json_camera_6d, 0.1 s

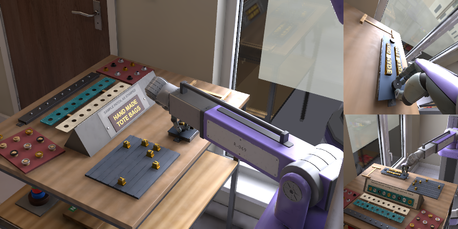R 42 47 1704, -2 83 56, 89 -24 39, 18, tips 11 30 122, 24 65 123, 6 61 122, -8 28 65, -17 30 57. Base. Camera 1021, 1 -83 -55
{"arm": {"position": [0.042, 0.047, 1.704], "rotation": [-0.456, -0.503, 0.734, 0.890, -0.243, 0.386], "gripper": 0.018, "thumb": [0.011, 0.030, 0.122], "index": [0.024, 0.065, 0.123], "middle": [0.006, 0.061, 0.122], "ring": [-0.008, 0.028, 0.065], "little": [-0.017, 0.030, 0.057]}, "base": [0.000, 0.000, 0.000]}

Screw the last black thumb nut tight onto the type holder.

{"arm": {"position": [0.041, 0.046, 1.705], "rotation": [-0.107, -0.548, 0.830, 0.994, -0.051, 0.095], "gripper": 0.001, "thumb": [0.021, 0.047, 0.116], "index": [0.023, 0.056, 0.121], "middle": [0.006, 0.060, 0.121], "ring": [-0.008, 0.029, 0.062], "little": [-0.016, 0.031, 0.057]}, "base": [0.000, 0.000, 0.000]}
